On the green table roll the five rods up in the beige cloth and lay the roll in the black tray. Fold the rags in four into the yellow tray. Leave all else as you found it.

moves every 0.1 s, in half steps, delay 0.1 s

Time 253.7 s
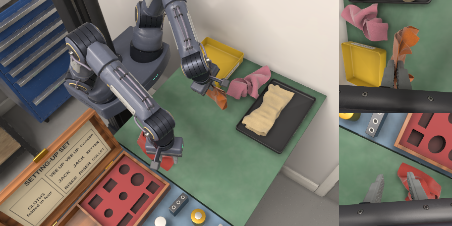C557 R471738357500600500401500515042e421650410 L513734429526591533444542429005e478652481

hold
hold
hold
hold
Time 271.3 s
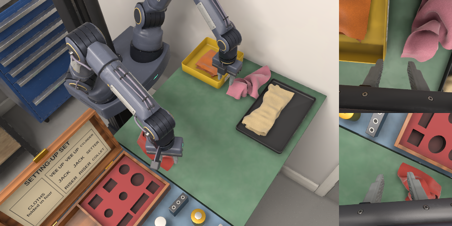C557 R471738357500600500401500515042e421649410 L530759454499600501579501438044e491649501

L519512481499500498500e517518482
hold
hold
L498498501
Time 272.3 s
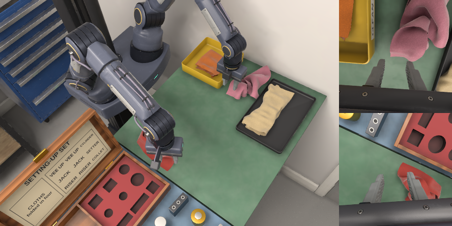C557 R471738357500600500401500515042e421649410 L534762450500600500579500438038e496653496

L502534503
L502538503
L504538502
L501534502
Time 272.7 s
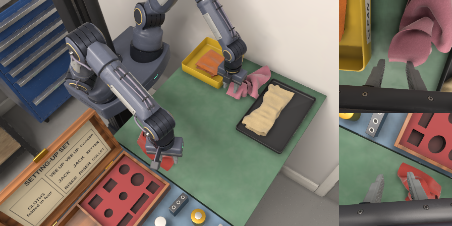C557 R471738357500600500401500515042e421649410 L535769451500600500579500438038e498656493

L501524502
L498516501
L498512501
L498508501
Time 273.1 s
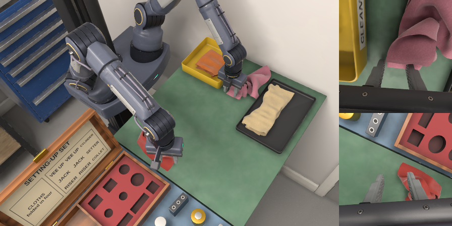C557 R471738357500600500401500515042e421649410 L535774451500600500579500438038e500658491

L499506503
hold
hold
L499504503501500502495
hold
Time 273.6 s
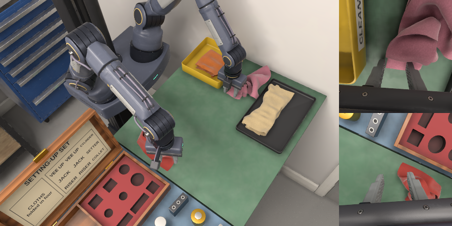C557 R471738357500600500401500515042e421650410 L535775450501600500579500438038e500659491

hold
hold
L497504502500500500496
hold
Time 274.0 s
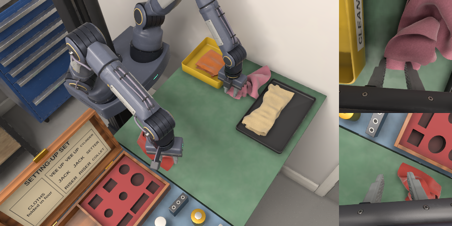C557 R471738357500600500401500515042e421650410 L535775450500600500579500438033e500659491

hold
hold
L498504504501500502495
hold
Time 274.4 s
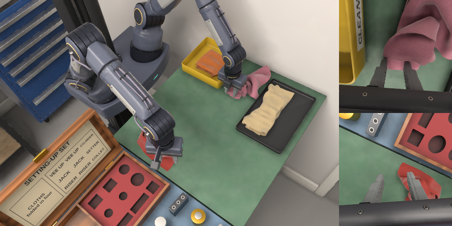C557 R471738357500600500401500515042e421650410 L535775450501600500579499438025e500659491

hold
hold
L496504505501500502496
hold
hold
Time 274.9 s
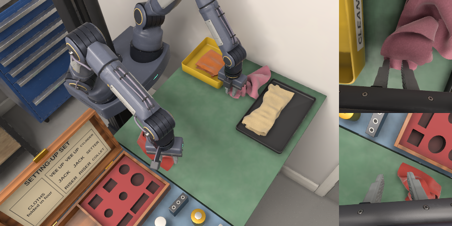C557 R471738357500600500401500515042e421650410 L535775450501600500579499438021e500659491

L497504502
L497504502501500502495
hold
hold
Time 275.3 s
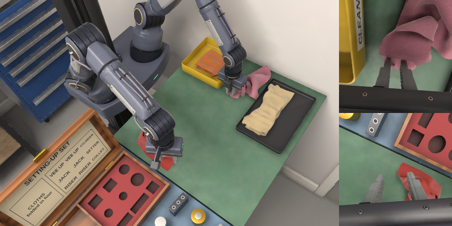C557 R471738357500600500401500515042e421650410 L535775450500600500579500438017e500659491

hold
L498504504500500500495
hold
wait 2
L498504504501500502497
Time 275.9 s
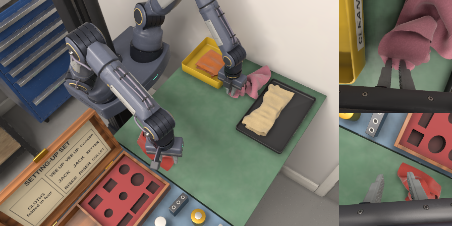C557 R471738357500600500401500515042e421650410 L535775450501600500578499438012e500659491

L498504504501500502497
hold
hold
L498504504500500500497
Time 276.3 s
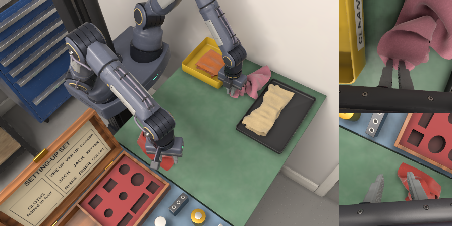C557 R471738357500600500401500515042e421650410 L535775450500600500578500438010e500659491

hold
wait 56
L497500502
L497494502
L497486502501500502495
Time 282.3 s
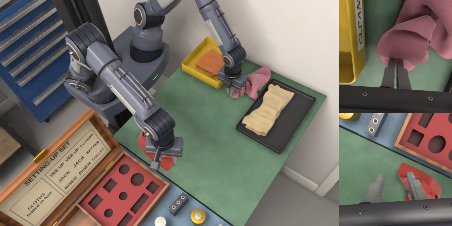C557 R471738357500600500401500515042e421650410 L535775450501600500578500438004e500659491

L497476502
L497468499
L497464499
L496462498498504501500
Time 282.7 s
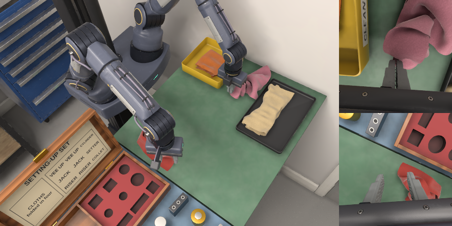C557 R471738357500600500401500515042e421649410 L535770450500600501578501438002e498657492

L495458496498508501500
L493448492496516500500
L491438489496522500500
L488432488495528503500
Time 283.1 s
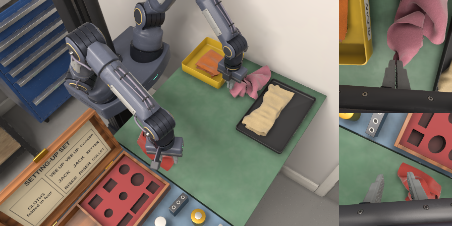C557 R471738357500600500401500515042e421649410 L534761449499600498573499432002e496653497

L490432487495530503500
L489430486495532503500
L489428486495532503500
L486428485495532503500
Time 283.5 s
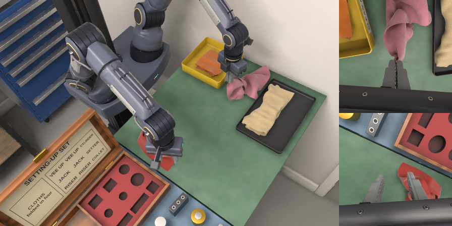C557 R471738357500600500401500515042e421650410 L532747446497600496557498418002e493649503

L486428480492532502500
L484430477491530501500
L480428475491530501500
L479430473493530500500
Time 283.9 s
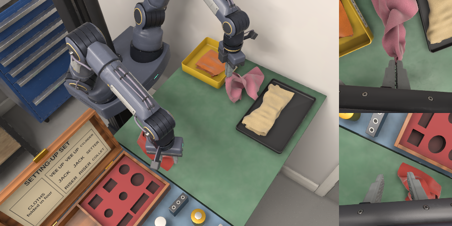C557 R471738357500600500401500515042e421650410 L529732442494599491538494408002e491647508

L480432470493528500500
L480432470493528500500
L480430470491530501500
L480428470491530501500
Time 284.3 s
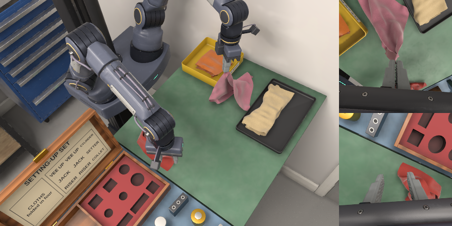C557 R471738357500600500401500515042e421650410 L525718436492599487518489402002e489645509

L480430470493528500500
L478430471493528500500
L478430471491530501500
L479430473491530501500
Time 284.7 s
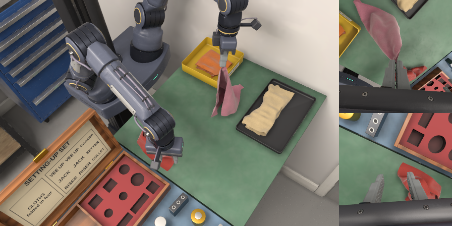C557 R471738357500600500401500515042e421650410 L521704429489598484498483401002e489645508

L481430472493528500500
L481434472493526500500
L482438474493526500500
L486452480493520500500
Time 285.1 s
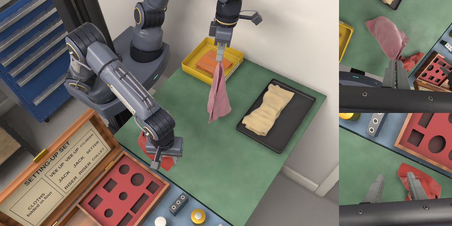C557 R471738357500600500401500515042e421649410 L517690423486597481479478405002e489647503

L489468490496512500500
L493484497498506501500
hold
hold
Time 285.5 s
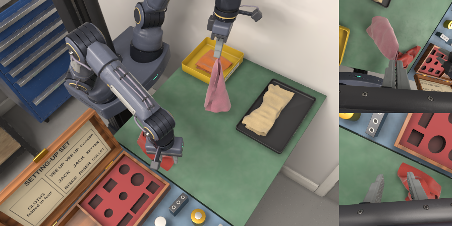C557 R471738357500600500401500515042e421649410 L516684421484597480471476407002e489648500

hold
hold
hold
hold
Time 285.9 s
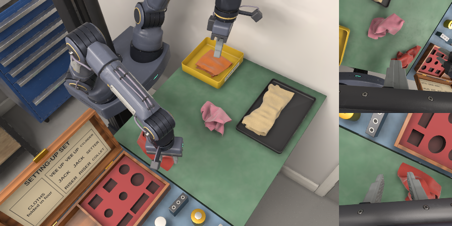C557 R471738357500600500401500515042e421649410 L516684421484597480471476407000e489648500

hold
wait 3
L498500501
L498502501499502498500
hold
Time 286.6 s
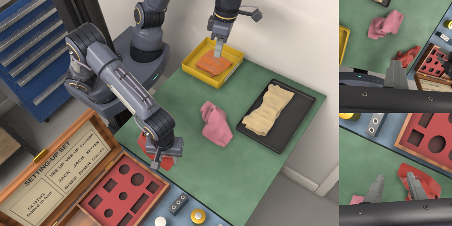C557 R471738357500600500401500515042e421650410 L516684421484597480471476407000e489648500

hold
L498506501500504500540
L498514497499510498540
L499526491501520497540
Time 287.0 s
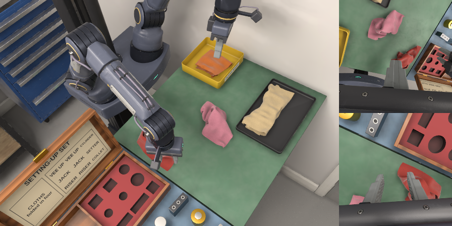C557 R471738357500600500401500515042e421650410 L516686421484597480468476408000e490648500

L502532487500528496540
L501540486500532496540
L501542486500534496531
L500542484500534496500
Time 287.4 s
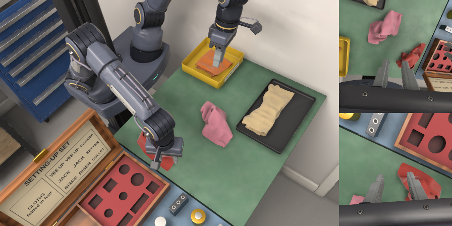C557 R471738357500600500401500515042e421650410 L516692418483597483453477415029e491650497

L501544483498534497500
L501544486498534497500
L501544486500534496500
L500542484499534494500
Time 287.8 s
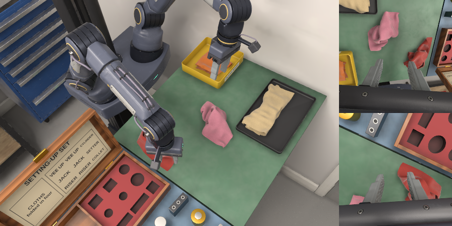C557 R471738357500600500401500515042e421649410 L516701414482597486433477429046e494653493

L501544483499534494500
L501542486500534496500
L501542486500534496500
L501542486499534494500
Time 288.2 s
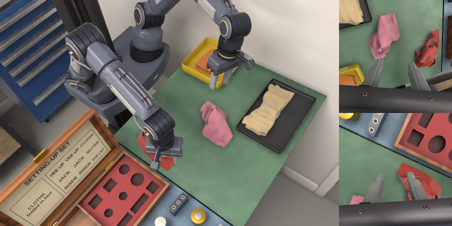C557 R471738357500600500401500515042e421649410 L517710411482598491417480448046e496657488

L502544485499534494500
L501544486500534496500
L501542483498534497500
L500542484498534497500
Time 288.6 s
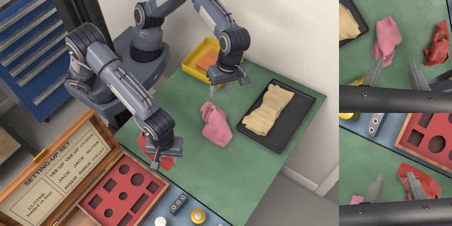C557 R471738357500600500401500515042e421649410 L517720407484599495405483472046e498662483

L500544484500534496500
L500544484499534494500
L501542483499534494500
L501542486500534496500
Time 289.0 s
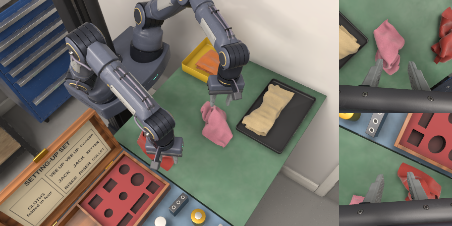C557 R471738357500600500401500515042e421649410 L518728403486599497401486493046e499666479

L501542486500534496500
L501544486500534496500
L501542486499534494500
L501544483497534495500
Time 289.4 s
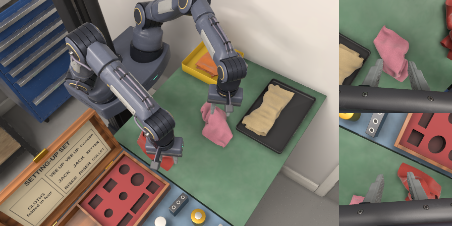C557 R471738357500600500401500515042e421649410 L518737400488599501402489517046e500671474

L501544483498534497500
L502544485500534496500
L501544486499534494500
L501542486499532494500
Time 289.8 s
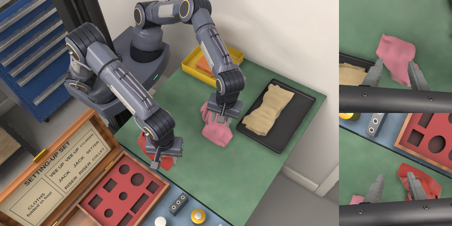C557 R471738357500600500401500515042e421649410 L519747396492600502409492541046e500677469

L501544486500530496500
L502546485499524498500
L502548487499516498500
L504550491499510498500
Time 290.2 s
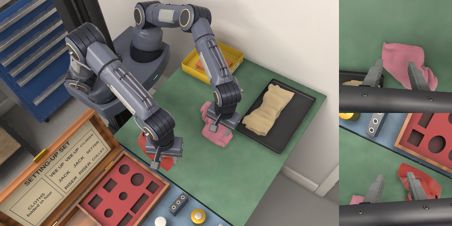C557 R471738357500600500401500515042e421649410 L519756392495600503419494559046e500683465

L502548492
L504536495
L502524496
hold
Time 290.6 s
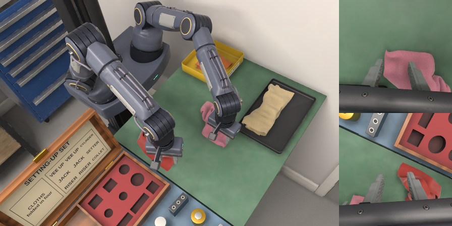C557 R471738357500600500401500515042e421649410 L520765390496600503422495562046e500689462

L499502503
hold
hold
hold
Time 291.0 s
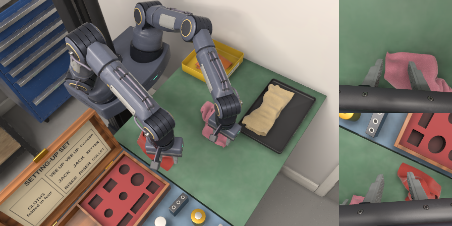C557 R471738357500600500401500515042e421649410 L520767390496600503422495562046e500690462

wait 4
L499504503
L499510503
L499520505
L499524505
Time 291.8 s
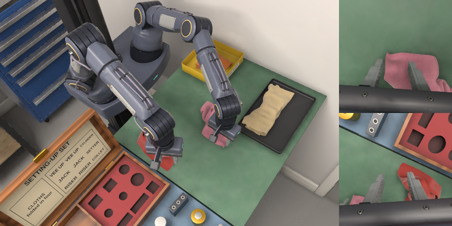C557 R471738357500600500401500515042e421649410 L520768390496600503422495562046e500690462

L500526504
L499524503
L499520503
L499512503
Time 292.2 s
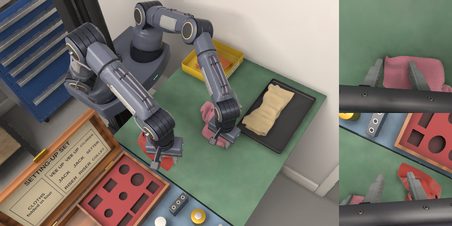C557 R471738357500600500401500515042e421649410 L520774390496600503422495562046e501693461

L499508503
hold
hold
L499502503500500500496
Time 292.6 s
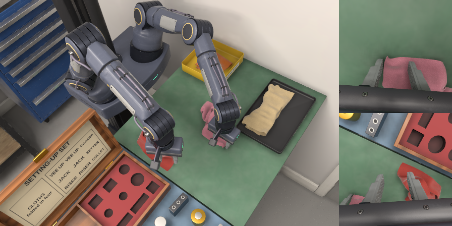C557 R471738357500600500401500515042e421649410 L520775390496600503422495562046e501693461

hold
L499502503500500500495
hold
L498502504501500502496
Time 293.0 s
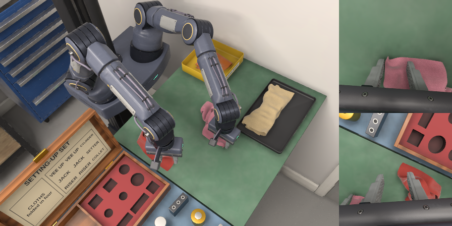C557 R471738357500600500401500515042e421649410 L520775390497600503422496562041e501693461

hold
hold
L498502504500500500494
hold
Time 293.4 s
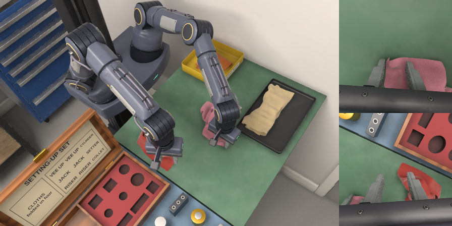C557 R471738357500600500401500515042e421649410 L520775390496600503422496562032e501693461

hold
hold
L495502503501500502496
hold
hold
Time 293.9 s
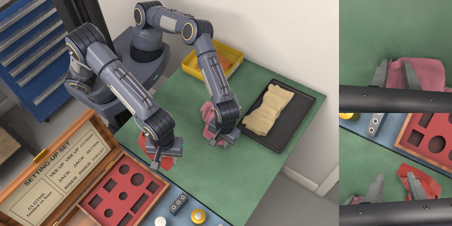C557 R471738357500600500401500515042e421649410 L520775390497600503422496562028e501693461

hold
L497502502501500502494
hold
L498502504500500500500
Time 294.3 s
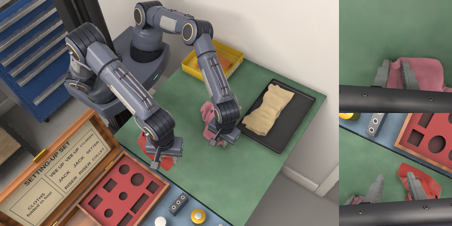C557 R471738357500600500401500515042e421649410 L520775390496600503422495562022e501694461

hold
L498502504500500500496
hold
hold
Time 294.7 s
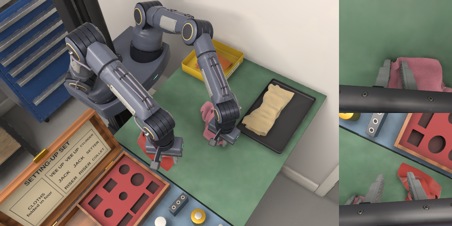C557 R471738357500600500401500515042e421649410 L520775390496600503422495562018e501693461

hold
L498502501500500500495
hold
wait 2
L499502503500500500496
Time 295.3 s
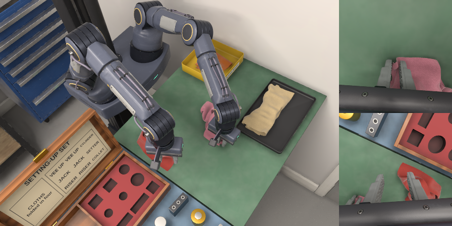C557 R471738357500600500401500515042e421649410 L520775390496600503422495562013e501694461

hold
hold
hold
L499502503500500500497
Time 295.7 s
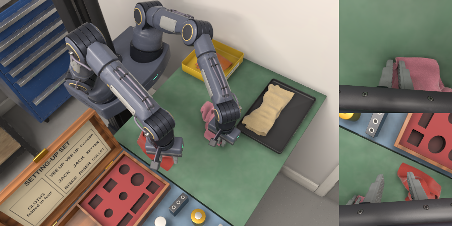C557 R471738357500600500401500515042e421649410 L520775390496600503422495562009e501694461

hold
L498502504500500500503
hold
L499502503500500500495
hold
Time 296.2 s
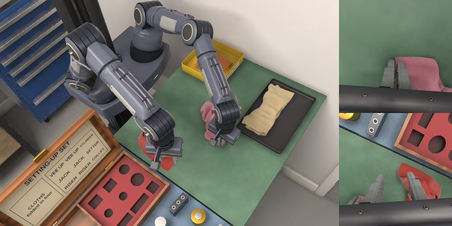C557 R471738357500600500401500515042e421649410 L520775390496600503422495562005e501694461

hold
hold
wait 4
L498498504
L497492507
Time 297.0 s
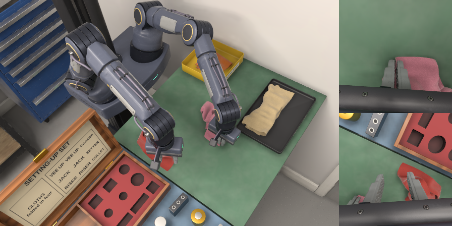C557 R471738357500600500401500515042e421649410 L520775390496600503422495562003e501694461

L497482507
L497472507
L497466507
L495466508
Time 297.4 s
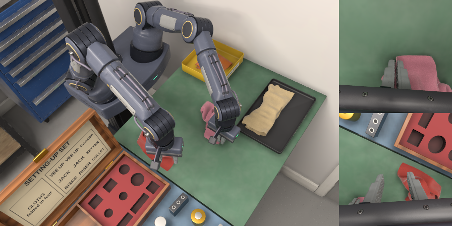C557 R471738357500600500401500515042e421649410 L519772391496600503422495562003e501692462

L496460509497496499500
L496454512497492499500
L495446519498484501500
L493440523498478501500
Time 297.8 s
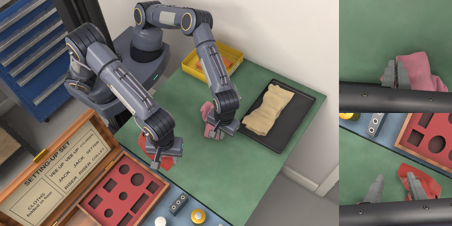C557 R471738357500600500401500515042e421649410 L519764393496600502419496559003e501686465

L494434525497474502500
L493432527497472502500e504456537
L493432527497472502500
L493434527497472502500
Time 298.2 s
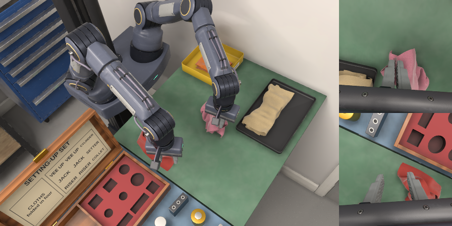C557 R471738357500600500401500515042e421649410 L518750398495600499410496543003e501676471

L493432527497470502500
L493432527497470502500
L493430527497470502500
L494434525497470502500
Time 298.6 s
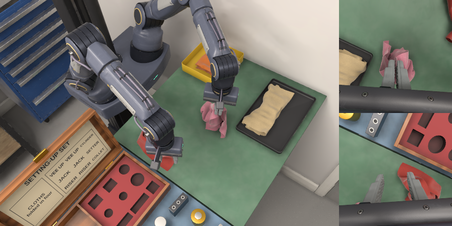C557 R471738357500600500401500515042e421650410 L516735403494600494402496521003e499664482

L496434524498470504500
L498434524500470507500
L500432523498468508500
L502434522498466508500
